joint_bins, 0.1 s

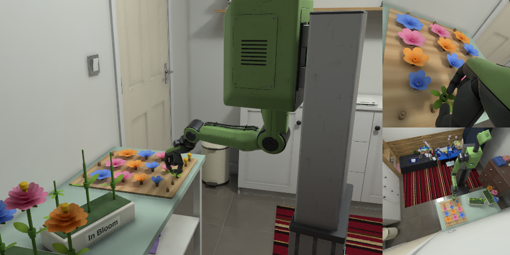R joints -4 15 96 -57 32, 485 -272 60, 3 7 -100, 91 -42 0, 10, tips 18 29 106, 18 64 107, 6 43 67, -10 41 60. Torso joints 811. Base. Camera -159 801 643, 44 -84 -30, -89 -46 -1

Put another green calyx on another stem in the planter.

132 125 136 118 123 19 128 128 128 128 128 128 128 128 128 128 128 128 128 128 128 128
